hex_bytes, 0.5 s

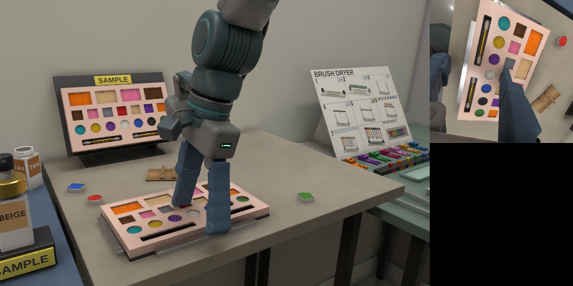R -43 257 499, -24 97 5, -53 -17 83, 85. Base. Camera 291, 1 31 95, 100 -2 0

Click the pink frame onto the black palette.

8BB80B3EB8008008000C5800800800
